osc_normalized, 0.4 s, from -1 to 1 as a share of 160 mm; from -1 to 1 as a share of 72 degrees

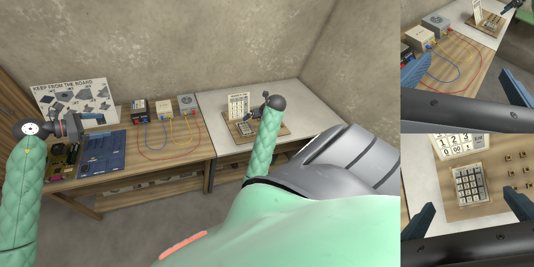R 479 -690 176, 46 -19 -87, -38 -92 0, 110. L 732 1 337, -1 -91 -42, -100 2 -1, 110. Base. Camera 123 -47 840, 51 -38 -77, -59 -81 0

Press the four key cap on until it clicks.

done
